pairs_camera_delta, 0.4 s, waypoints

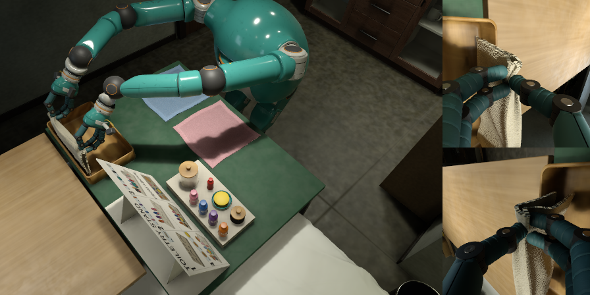R -597 -119 1178, -55 78 29, 49 3 87, 0, tips 0 4 143, 12 20 145, -12 19 145. L -460 -3 1101, -55 78 28, -49 -4 -87, 0, tips 0 1 144, 12 -17 144, -12 -14 146. Base. Camera 1057, 5 -58 -81

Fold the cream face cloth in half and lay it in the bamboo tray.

R: position x=+11 y=+3 z=+21 rotation rx=-0.1 ry=-0.1 rz=+0.0 thumb thumb_x=+0 thumb_y=+14 thumb_z=-9 index index_x=+0 index_y=-11 index_z=-4 middle middle_x=+0 middle_y=-13 middle_z=-5 | L: position x=+9 y=+0 z=+23 rotation rx=-0.1 ry=-0.2 rz=+0.1 grip=+1 thumb thumb_x=+0 thumb_y=-16 thumb_z=-10 index index_x=+0 index_y=+8 index_z=-3 middle middle_x=+0 middle_y=+17 middle_z=-7 | base forward=+0 left=+1 turn_left=+0.0
